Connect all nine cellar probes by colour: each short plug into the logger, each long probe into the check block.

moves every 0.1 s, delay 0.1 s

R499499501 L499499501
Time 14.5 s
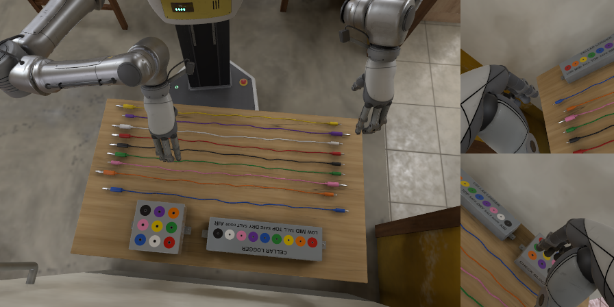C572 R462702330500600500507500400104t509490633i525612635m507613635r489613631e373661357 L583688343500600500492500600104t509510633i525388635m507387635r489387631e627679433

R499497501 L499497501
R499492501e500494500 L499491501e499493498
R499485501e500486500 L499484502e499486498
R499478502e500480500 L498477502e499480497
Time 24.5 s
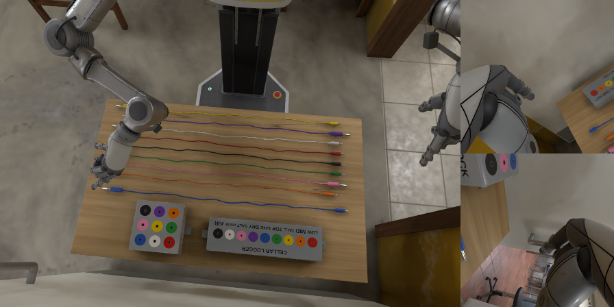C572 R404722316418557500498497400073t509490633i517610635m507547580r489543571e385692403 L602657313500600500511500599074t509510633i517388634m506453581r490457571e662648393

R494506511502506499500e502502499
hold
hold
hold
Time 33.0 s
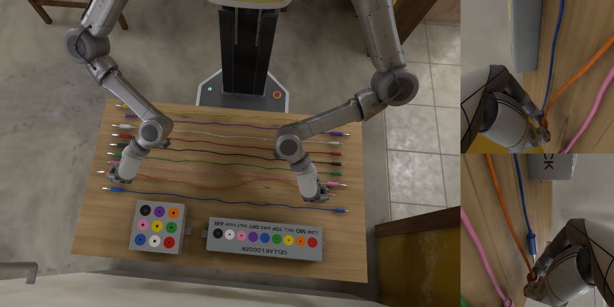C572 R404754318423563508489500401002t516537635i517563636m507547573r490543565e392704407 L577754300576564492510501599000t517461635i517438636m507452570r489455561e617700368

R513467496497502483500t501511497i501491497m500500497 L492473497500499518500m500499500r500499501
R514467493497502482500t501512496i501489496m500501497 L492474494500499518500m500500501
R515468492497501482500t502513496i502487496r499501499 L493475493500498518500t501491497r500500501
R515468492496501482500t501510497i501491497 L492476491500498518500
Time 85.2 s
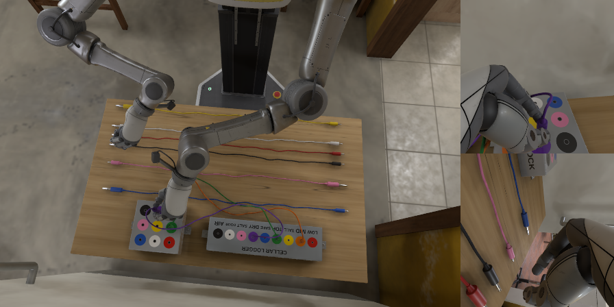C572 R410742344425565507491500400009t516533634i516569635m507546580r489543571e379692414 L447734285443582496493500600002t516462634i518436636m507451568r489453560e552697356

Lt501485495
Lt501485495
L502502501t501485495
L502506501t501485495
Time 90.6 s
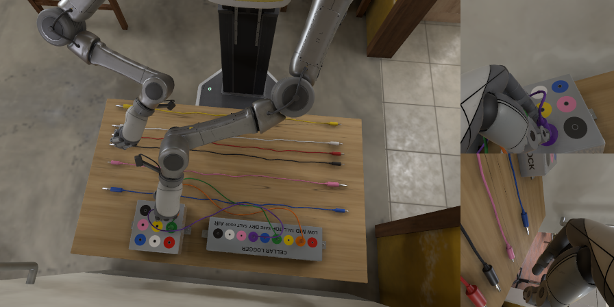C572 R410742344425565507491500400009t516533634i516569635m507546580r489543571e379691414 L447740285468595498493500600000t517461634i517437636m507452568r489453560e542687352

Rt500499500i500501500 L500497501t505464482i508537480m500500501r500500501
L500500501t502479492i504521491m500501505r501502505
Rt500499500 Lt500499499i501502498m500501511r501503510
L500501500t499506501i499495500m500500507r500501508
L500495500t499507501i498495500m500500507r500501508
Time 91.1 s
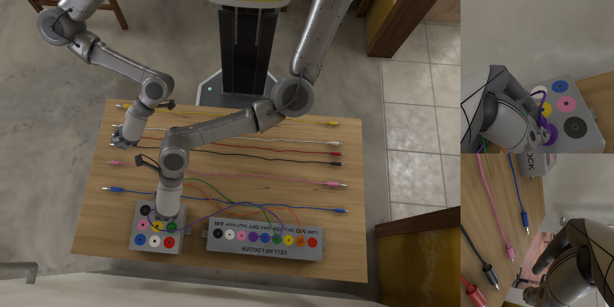C572 R410741344425565507491500400010t515532634i517570635m507547580r489543571e379691414 L447740285468595497493500600001t517461634i519436636m507453573r490456564e542687352

R501498500 L501484501t499506500i498495500m500500502r500500507
R501497500 L505474501t500502500i499498500m500500502r500501506
R501496501 L510467502m500500501r500500501e513489489
R501495502 L519466505500500499500t500499500r500500498e520488487
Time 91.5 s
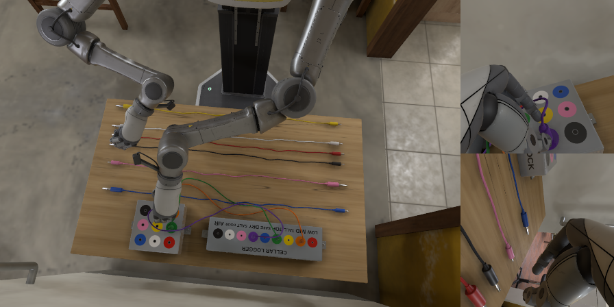C572 R410741344425565507491500400010t515532635i517570635m507547580r489543571e379691414 L447734285468595497493500600010t515468634i516431635m507453579r489457574e543686351

R502495502 L529467508501500496500e526489487
R501495501 L538471511501501492500e531490488
R501496500 L545478513501502489500e533491489
R501495500 L548485515500502487500e533492491
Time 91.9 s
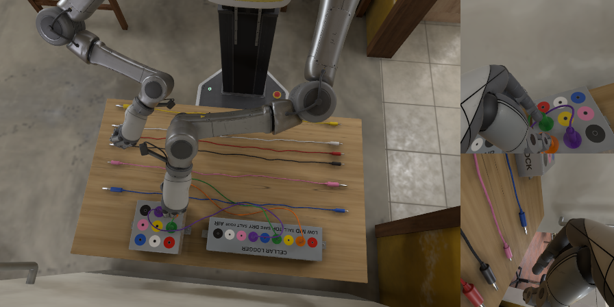C572 R410740344425565507491500400010t515532635i517570635m507547580r489543571e379691414 L458721288473596497493501600009t516467634i516431636m507453580r489457572e555682345

R501496501 L550491516500502487500e533494493
L550495517501502487500e531494495
R501501501 L551497517501502486500e531495497
R502503501 L551499517501501486500e531495499
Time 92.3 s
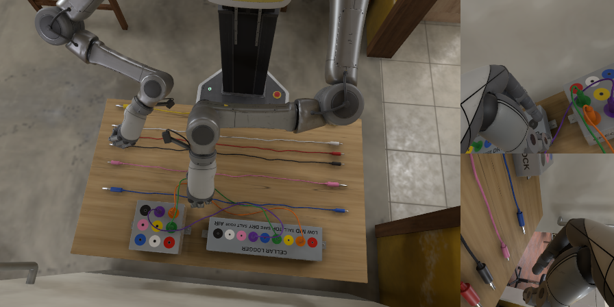C572 R410739344425565507491500400010t515532635i517570635m507547580r489543571e378690414 L479717294490599497496503600009t516467634i516431636m507453580r489457572e570680342

R502504501 L550502517501501486500e530496500
R501503501 L550503517501502486500e530496501
R500504501 L550505518501502486500e530496502
R500504501 L550506518501502486500e530496504
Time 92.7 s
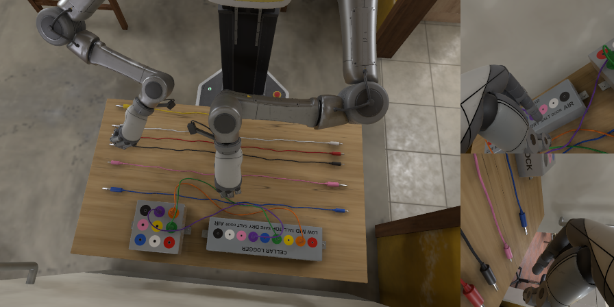C572 R410740344425565507491500400010t515532635i517570635m507547580r489543571e379691414 L501718300509600497499503600009t516467634i516431636m507453580r489457572e584678342

R501504501 L550507518501501486500e530496505
R501504501 L550508517501501486500e530496506
R501505501 L550508517501501486500e530496507
R501504501 L550509517501502486500e530496509
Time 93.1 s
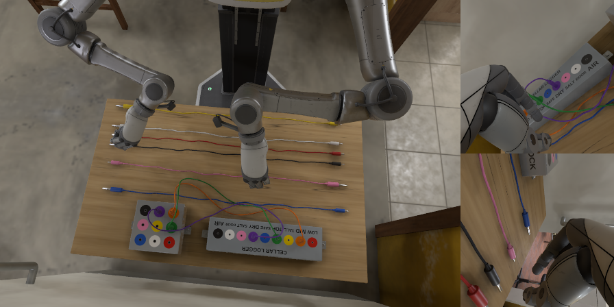C572 R410742344425565507491500400010t515532635i517570635m507547580r489543571e379692414 L522720307527596496502503600009t516467634i516431636m507453580r489457572e597677345

R501504501 L550511518501502486500e530496510
R501503501 L550513517500501487500e529496511
R501503501 L549514517500501487500
R501503501 L549515517501501486500
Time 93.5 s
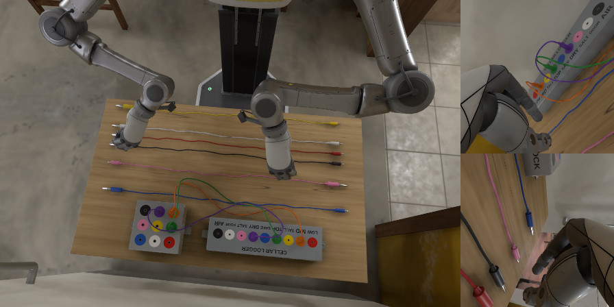C572 R410745344425565507491500400010t515532634i517570635m507547580r489543571e379693415 L543724313545589495505503600009t516467634i516431636m507453580r489457572e610675349

R501503501 L547516517501501487500
R501503501 L547518516500501487500e524497514
R501503501 L546519516500502487500e523495513
R501503501 L544520515500502487500
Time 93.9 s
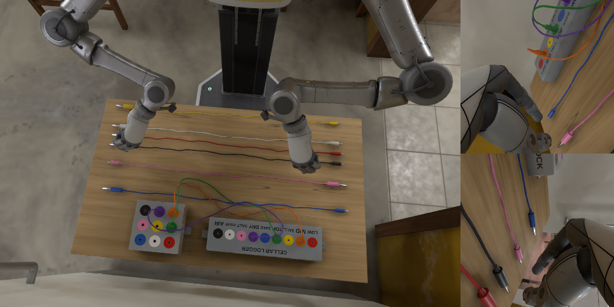C572 R410746344425565507491500400010t515532634i517570635m507547580r489543571e380693415 L564731320561579494507502600009t516467634i516431636m507453580r489457572e622675355

R500503501 L540521514500501488500
R500502500 L535522512500501490500
R500502500 L529523510501501493500
R500502501 L521521508
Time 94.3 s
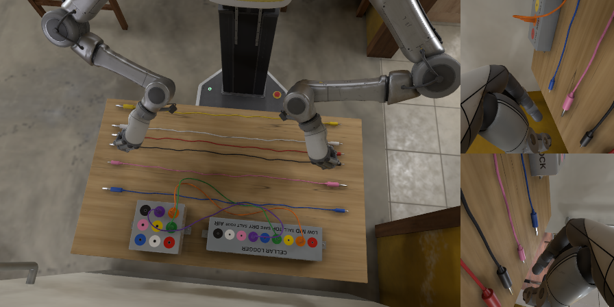C572 R410748344425565507491500400010t515532634i517570635m507547580r489543571e380694415 L582740325573568492510501599009t516467634i516431636m507453580r489457572e630675361

R500502501 L514520505500500499500e503504505
R500502501 L507515503
L502507501
hold
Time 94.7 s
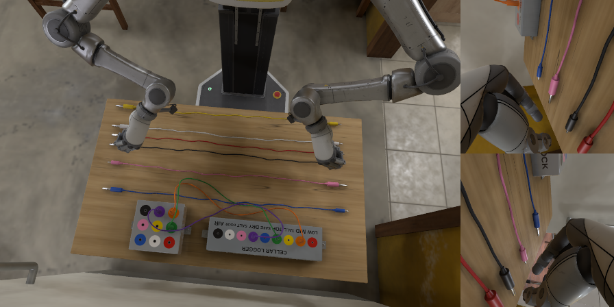C572 R410749344425565507491500400010t515532634i517570635m507547580r489543571e381695415 L588748327575565492511500599009t516467634i516431636m507453580r489457572e633677364

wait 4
L500500501
hold
hold
hold
R500510501500500504500t500501500i500499500 L499509501499500495500
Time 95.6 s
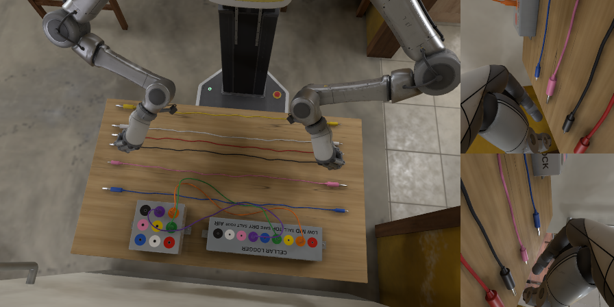C572 R410749344425565507491500400010t515532634i517570635m507547580r489543571e381695415 L588749327575566492510500599009t516467634i516431636m507453580r489457572e633677364

R501520501500500509500 L499520500499500491500
R502523501501500508500 L499524499499500492500
R502519500500500504500 L499520499500500496500
R501514501500500502500e506505497 L499514501
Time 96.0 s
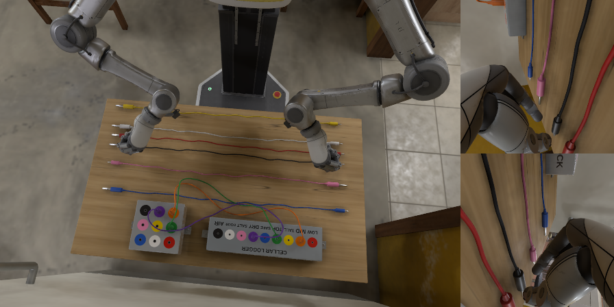C572 R410755344419559508491500400009t516533635i517569635m507547580r489543571e385699414 L588755326581558492510500599009t516467634i516431636m507453580r489457572e628683363

R500509502e503502497 L500509502
R500504501 L500504502499500500500
hold
R500501501i500499500 Li500501500
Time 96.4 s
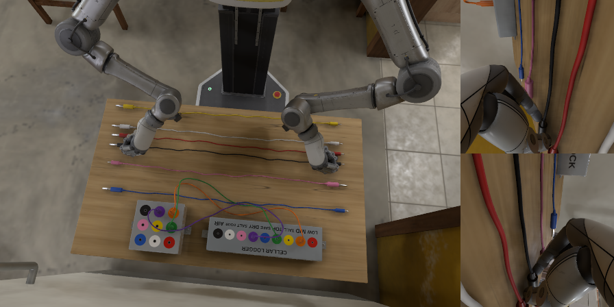C572 R410760344418557507491500400009t516533635i516569635m507547580r489543571e386701413 L588760327581557492510500599009t516467634i516431636m507453580r489457572e626686364

hold
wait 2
Rt500503500i500498500 Lt500498500i500503500
Rt501506500i501495500 Lt501495500i501506500
hold
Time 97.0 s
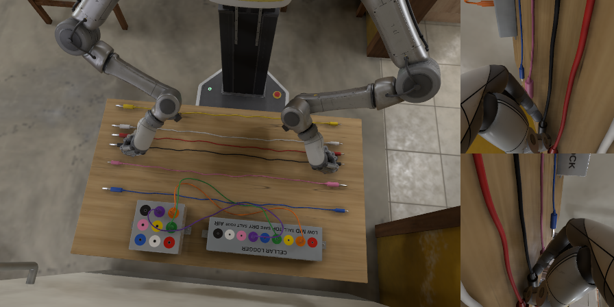C572 R410760344418557507491500400009t516533635i516569636m507547580r489543571e386701413 L588760327582557491510500599009t516467634i516431636m507453580r489457572e625686364

R500501501t501507500i501493500 Lt501494500i501508500
Rt501508499i501493499 Lt501494500i501508500
Rt501509499i501492499 Lt501494499i501509499
Rt501506498i501494499 Lt501493499i501509498
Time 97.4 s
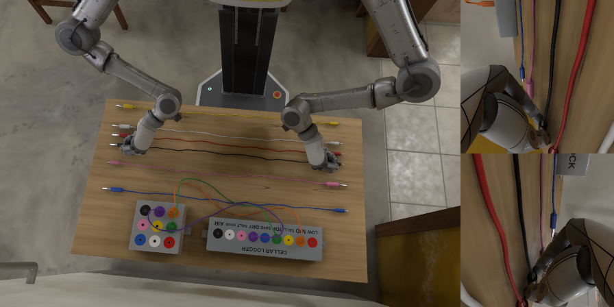C572 R410759344418557508491500400004t516535636i517565636m507547580r489543571e386701413 L588759327582557491510501599003t516464635i517436637m507453580r489457572e625686363

Rt501510497i501491498m500500499r500500499 Lt501492498i502510497r500500499
Rt502515495i503486495m500500497r500500497 Lt501487496i502515495m500500497r500500497
Rt502519494i503483494m500500496 Lt502482494i503519493r500500497
R500501501t502518494r500500497 L501500501t502482494i503518493m500500496r500500497
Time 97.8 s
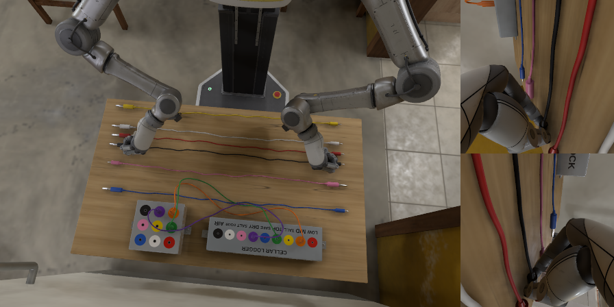C572 R410759344418557507491500400002t516537635i517564637m507547579r489543570e386701413 L588759327582557491510500599001t516463635i517439637m507453579r489457570e625686363

R502496501t502518494m500500497r500500497 L498494501t502482494i503519493m500500497r500500497e499495496
R505489500500500498500t502518495i503483494m500500497r500500497 L494487500t502483494m500500497r500500497
R507479498499500494500t501515496i502485495m500500497r500500497 L490478498500500504500t502485495i503516494m500500497r500500497
R508472497498501489500t501510497i502489496m500500497r500501497 L487472497500499509500t501490497i502512496m500500497r500500497
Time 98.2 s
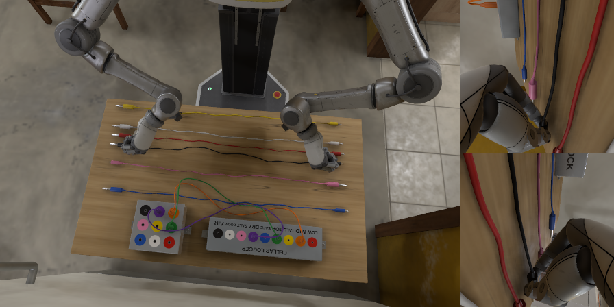C572 R411758344419558508491500400001t516538635i517563636m507547575r489543566e386700413 L587757326581557491510500599000t516462635i517439637m507453575r489456566e625685362

R509466495497502486500t501509497i502491497m500500497r500501497 L482466494500499513500t501491498i502510497m500500497r500499497
R509463492497502484500t501509497m500500497r500501498e489483499 L478463490500499515500t501490497m500500497e506480493
R509463490497501483500t501511497i501490497m500501498r500502499e488482497 L474461486500498517500t501489497m500499498r500498499e504478492
R508463488497501483500t501510497r500501500e489483498 L472461482500498518500t501490497e502480492
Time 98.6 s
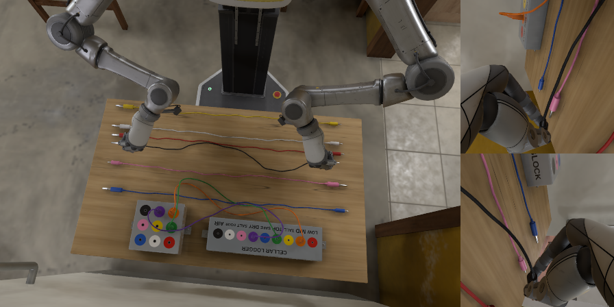C572 R415745341431572507489498401002t516537635i518564636m507547571r489545562e382695414 L579745324571570493509501600000t516463635i518439637m507453571r489456563e628678361

R508464487497502483500t501510497e491485498 L470463481500499518500e500484492
R508464486497502483500t501510497 L469465479500499519500e498485492
R507465485497502483500t501510498 L468468478500498519500e496489492
R507465483497502482500 L467470477500498519500t501489497i501512496e493491491
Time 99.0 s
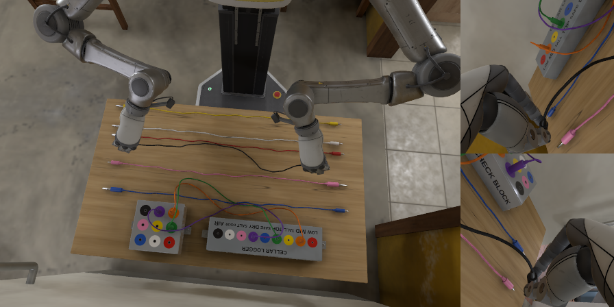C572 R419731335452587504486497401002t516537635i517564636m507548570r489546562e377688413 L565730315550587495506503600001t516462635i518439637m507452570r489454562e628671358

R507466482497501482500 L465474476500498519500t501490497i501511497e492493491
R507468481496501483500 L464477475499499519500t502489497
R506471479496502483500 L464480475499499519500t502488497i502513496r500500499
R506472477497502483500 L464483475499498519500t502486496i503515495m500500499
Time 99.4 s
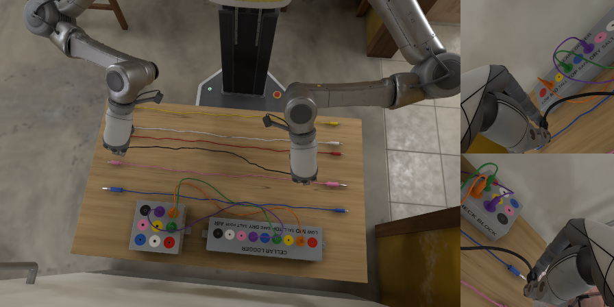C572 R423718327476597501483496402002t516537636i517564636m507548570r489546562e375683412 L549719305524597496502503600001t516462635i517439637m507452570r489454562e625668354

R507474475497501483500t501511497 L463486474499498519500t502485495i503516494r499499498
R507477473496502483500t501510497 L462489474499499519500t503483494i503517494m500500498e482507492
R507481471496502482500t501510497 L461492473499499519500t502481494i502518494e481508492
R507484469496502482500t501512496i502488496r500500499 L461494473499498520500t502482494
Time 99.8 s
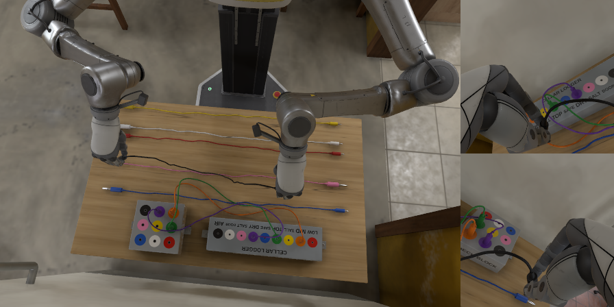C572 R427707316500600497479497402002t516538635i517564636m507548570r489546562e375681408 L532713294498600497499503600000t516462635i518440637m507452569r489453561e618670350

R507490467496501483500t501513496i502486496m500500499r500501499 L461498474499498519500t502483494i503519493
R507495466496501483500t501515495i502485495m500501498 L462501474499498519500t502483494
R507502467497502483500t502516495i503484494r500501499 L461505473499498519500
R507509468496502483500t502518494i503482493 L462510474499498519500
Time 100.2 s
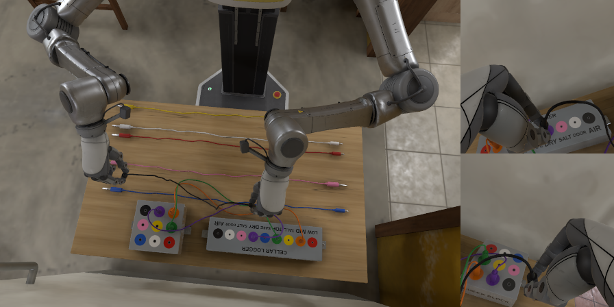C572 R430703301526596492477498403002t516538635i517563636m507548569r489546561e379683404 L514712283471596497496502600000t516462635i517440637m507452568r488453560e608676348

R505519473496502483500t502518494i503483494 L465518476499498519500e473526503
R503528479496502483500t502518494 L469526479499498518500e473528506
R502534487497502487500t502518494 L477533486499499512500e475527508
R501536493498501492500t502517495 L485537492e478523508
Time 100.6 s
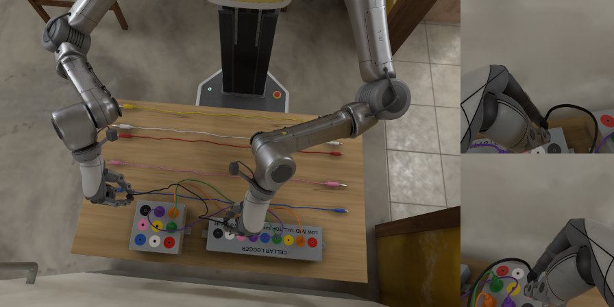C572 R433709289549586487474500403002t516538635i517563636m507549568r489547561e385692402 L497718272447585497493499600000t516462635i517440637m507452568r488453560e597685348

R502533498t502517495 L492535497e483518507
R502528500499501499500t502517495 L497532500e487516507
R502522501t501515495i502485495 L501526501t503484495i503515494e491513507
R501516501t501511497i502489497 L502519501t502489497i502511497e493509505
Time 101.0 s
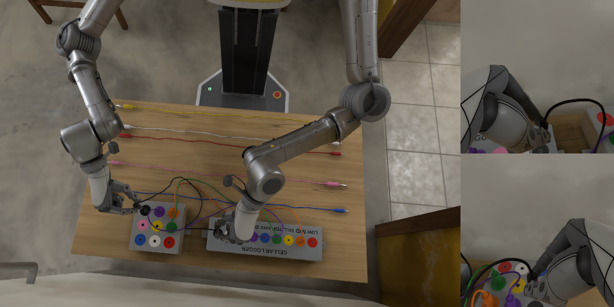C572 R433723286555582485473500404002t516538635i517563636m507549568r489547561e389699404 L492732269443582497493499600000t516462635i517440637m507452568r488453560e590693351

R501508501t501509497i502490497 L501511501t502490497i501509497m500500501r500500501e495505503
Rt501509498m500499501r500499501 L501503501499500501500i501510497m500500502r500501501e497502501
Rt501509497m500499502 Lr500501502
R501499501t501510497i501490497 Lt502487497i501507498
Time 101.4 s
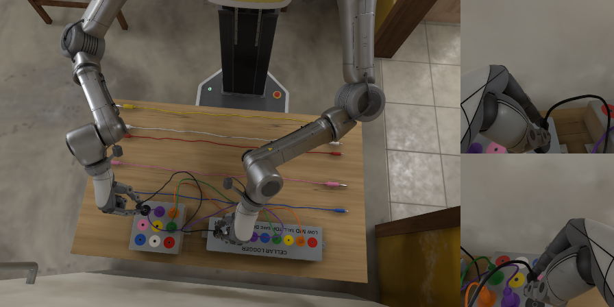C572 R433728286555582484473500404003t516537635i518564636m507549568r489547561e391701405 L492737269443582496493500600001t516464635i517441636m507452569r489454561e589696353

hold
hold
hold
R502498501
L502499502
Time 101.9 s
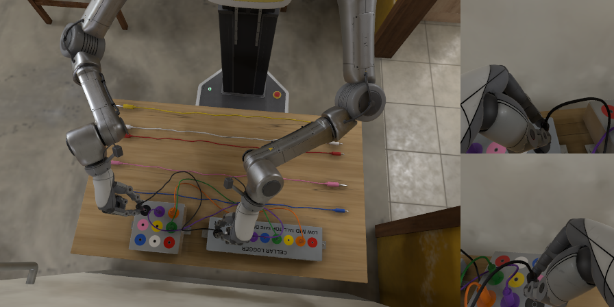C572 R433728286555582484473500404002t516537635i517563636m507548570r489546562e391701405 L492737269443582496493500600001t516464636i517441636m507452570r489454562e589696353

hold
hold
hold
R501504501t502514496i502486495r500500501 L501504499t504483494i502511496m500500501
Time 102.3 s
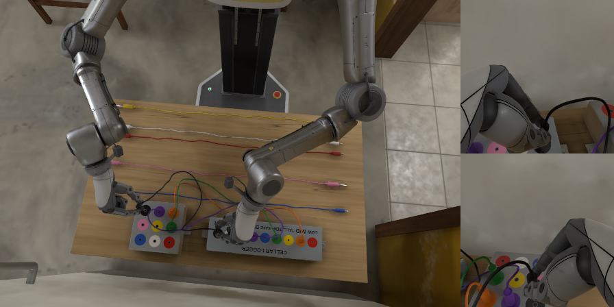C572 R434728286555582484473500404002t516537635i517563636m507548570r489546562e391701405 L492737269443582496493500600001t516464636i517441636m507452570r489454562e589696353

R500509501t502517495i502483494m500500499r499500500 L502508498t504479493i502514495m499500500r500500499
R500507501t502518495r500500499 L502509499m500500499
Rt502518494i503483494m500501498 L502507501m500500498r500499498
R501502502t502517494r500501499 L502505502
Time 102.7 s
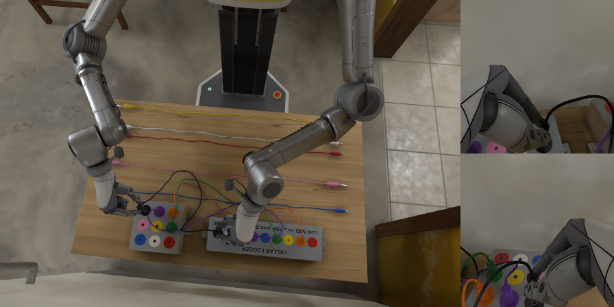C572 R433731286555582484473500404002t516538635i517563636m507548569r489546562e391702405 L493740268443582496493500600001t516464635i517442636m507452570r489454562e588697354

R501505502t502517494 L501504501
R501506501t502517495 L501503501
R502504500t502517495 L501503501
R502503501t502517495 L501501501
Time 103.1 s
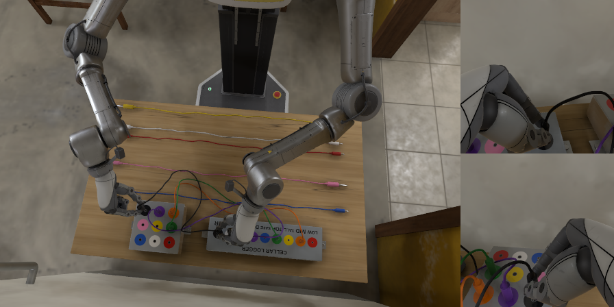C572 R433733286555582484473500404002t516538635i517563636m507549568r489547561e392703406 L493742268443582496493500600001t516464635i518442636m507452568r488453560e588698355

R501502501t502517494 L501499501t505477492i503515494
Rt502517494 Lt505474491i503518493
Rt502517494 Lt505476491i503516494
Rt502517495 Lt505478492i502513495
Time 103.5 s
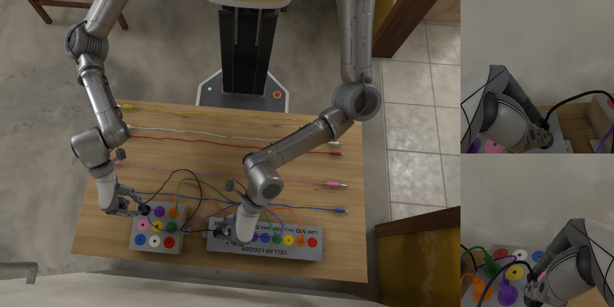C572 R433734286555582484473500404002t516538635i517563636m507549568r489547561e392703406 L493743268443582496493500600000t516464635i518442636m507452568r488453560e588698355

Rt502517495 Lt505479493
Rt502517495 Lt504482494i503517494
R501500501t502517495
R501504502t502517494 L501501501
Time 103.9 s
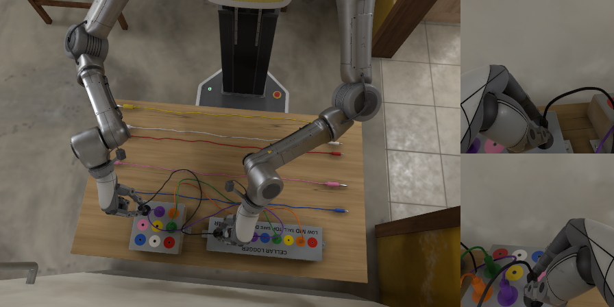C572 R433734286555582484473500404002t516538635i517563636m507549568r489547561e392703406 L493743268443582496493500600000t517460634i517439637m507452568r488453560e588698355

R501508502t502517494 L501503501
R500509502t502517494 L501505501t504483494i503520492
R500509502t502518494i503481493 L501506501t504480493i503524491
R501506501t503521492i504478491 Lt505476491i504527489
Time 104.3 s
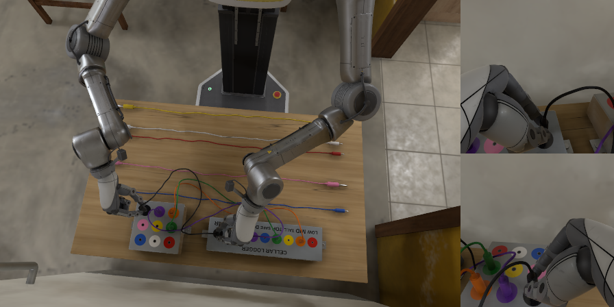C572 R433737287555582484473500404002t516538635i517563636m507549568r489547561e393704406 L493743268442582496493501600000t517460634i518439637m507452568r488453560e587698355

Rt503525491i504475489 L501503501t505473489i502530486
Rt503527489i504472487 Lt506470487i501533484
Rt504530488i503469485 Lt507468485i505535482
Rt504531487i502467483 Lt507469486i506532484
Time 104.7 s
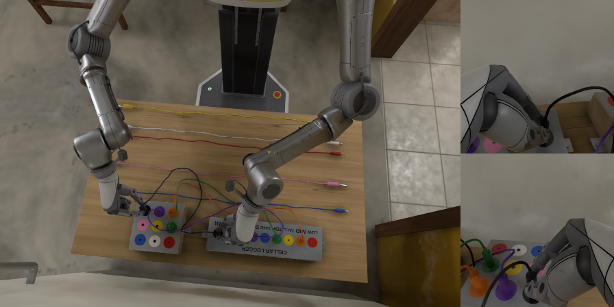C572 R433738287555582484473500404001t517539635i521563636m507549568r489547561e393704406 L493744268442582496493500600000t517460634i518440637m507452568r488453560e587699355

R501501501t502516495i502484494 L501501501t503484495i503516495
R501499501t500501500i502499500 L501499501t500499500i501500500
R502498500502500505500t500499500i501501500 L500498500501500495500t500501500i500499500
R503497500503500512500i501501500 L498497501502500487500
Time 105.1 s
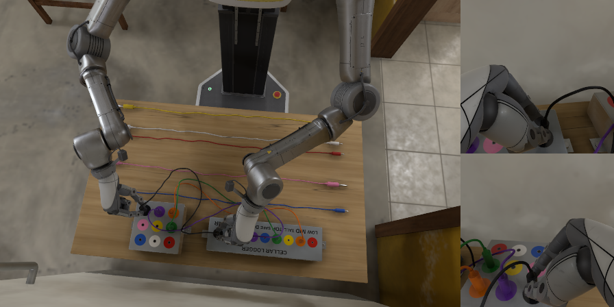C572 R433738287555582484473500404003t516537635i519563636m507549568r489547561e393704406 L493744268442582496493500600000t516462635i518439637m507452568r488453560e587699355

R505497500504500517500 L496498502502500482500t500500499i500499499e482480483
R506497500505500518500t500499500i501501500 L495499504501500481500t500500499e478480484
R504497500504500514500t499496499i501505499m500500501r500499501 L497499504501500485500t500504499i500495499m500500501r500501501
Rt499495499i498505499m500499506r500498505 Lt499506500i499492499m500500502r500502505
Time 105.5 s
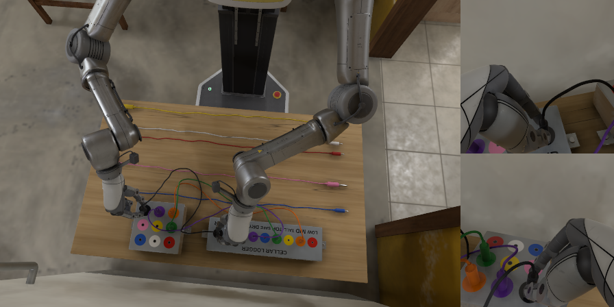C572 R434738287537592490473500404005t516536635i520565637m507549568r489547561e395702401 L492744269462592497493500600003t516463634i518437636m507452568r488453560e582692350

R502498501t500497499i497503499m500498508r500499506 Lt499504500i498494499m500501508r501503507
Rt500499500i497500500m500498508r500499506 L501498501t500501500i499499500m500501505r501502507
Rt500501500m500500506r500499505 Lt501498500m500503505r500501506
Ri499499500m500500502r501498504 Li500503500m500501504
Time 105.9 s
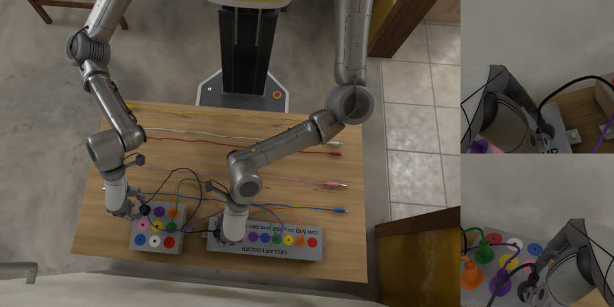C572 R434737286532594491473500404010t515532634i518569635m507547576r489545567e395701399 L492744269468595498493500600010t516468634i516430635m507453574r489456567e579690349

Rm500500502 Lr500500502
Lt500499500
Rt500502500i500498500m500500502r500500501 L501500501i500503500m500499503
Rt501504500i500495500 Lt501496500i501505500
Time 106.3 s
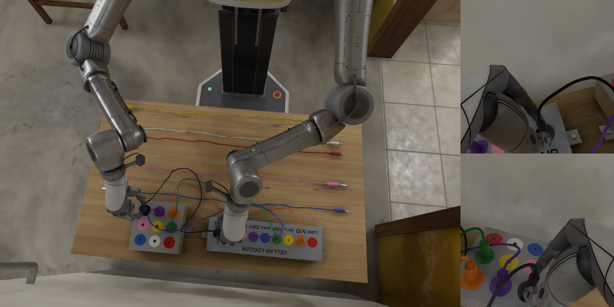C572 R434737286532594491473500404009t516533634i517569636m507547579r490543571e395701399 L491744269468595498493500600007t516466634i516433636m507454578r489457571e579690348

R501499501500500501500t501504500i500495500 Li501506500
Rt501504500i501494500 Lt501496500i501506500
Rt500499500i500499500 Lt501496500i500500499
Rt502516495i503484494m500500498r500500498 Lt501491497i502511496m500500499
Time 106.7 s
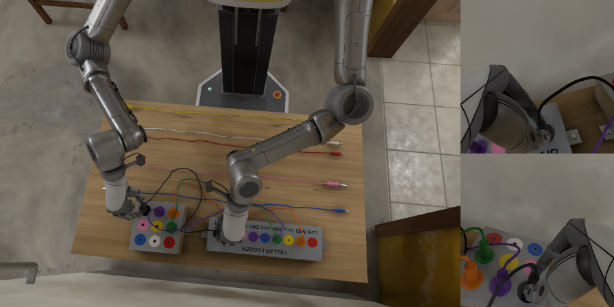C572 R434737286531595491473500404004t516536634i517564636m507547580r489543571e395701399 L492744269468595498493500600002t516463634i517437636m507453580r489457571e579691349

Rt504531487i506470485m500500496r500500497 Lt502476490i504526488m500500497r500499497
Rt505540480i508462478r500500497 Lt504464482i507538479m500500496r500500497
R501500502t505539480m500500497r500500497 Lt505463480i507539477r500500497
R500504502t505539480m500500497r500500497 L501502501t505463481m500500497r500500497
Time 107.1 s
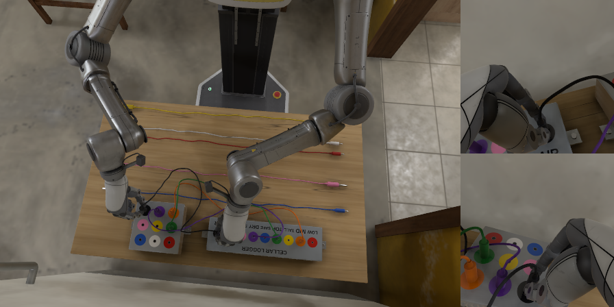C572 R434737286531595491473500404001t516538634i517562635m507547577r490543569e395701399 L492744269468595498493500600000t517460634i520439635m507453578r489456569e579691349

R500508502t505539480m500500497r500500497 L502506501t505463481m500500497r500500497
R501513503t505538480m500500497r500500497 L502509502t504464481m500500497r500500497
R501516503t505538480i508462478m500500497r500501497 L502512502t504464480m500500497r500499497
R501517502t505537481m500500497r500501497 L502514502t504464481m500500497r500499497
